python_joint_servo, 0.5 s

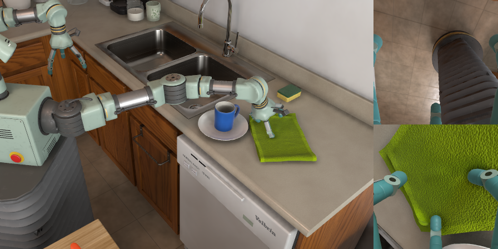R joints 94 54 81 43 90 90 -68, 319 -897 35, 35 -38 -85, -45 73 -51, 89, tips 0 -51 147, 48 27 146, -44 25 147. L joints 112 9 -91 82 -108 117 -56, 489 -13 130, 0 0 -100, 0 -100 0, 142, tips 0 82 147, 71 -41 147, -71 -41 147. Torso joints 285. Camera -858 -703 936, 78 9 -62, 12 -99 1
right.servo_j([1.645, 0.936, 1.422, 0.747, 1.570, 1.563, -1.195])
right.gripper.move(0.089)
right.move_thumb(0.000, -0.051, 0.147)
right.move_index(0.048, 0.027, 0.146)
right.move_middle(-0.044, 0.025, 0.147)
left.servo_j([1.954, 0.158, -1.591, 1.427, -1.889, 2.045, -0.972])
left.gripper.move(0.142)
left.move_thumb(0.000, 0.082, 0.147)
left.move_index(0.071, -0.041, 0.147)
left.move_middle(-0.071, -0.041, 0.147)
torso.move(0.285)

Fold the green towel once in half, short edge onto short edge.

right.servo_j([1.636, 0.926, 1.419, 0.734, 1.573, 1.543, -1.160])
right.gripper.move(0.113)
right.move_thumb(0.000, -0.059, 0.147)
right.move_index(0.063, 0.041, 0.144)
right.move_middle(-0.051, 0.030, 0.147)
left.servo_j([1.955, 0.155, -1.591, 1.425, -1.889, 2.046, -0.973])
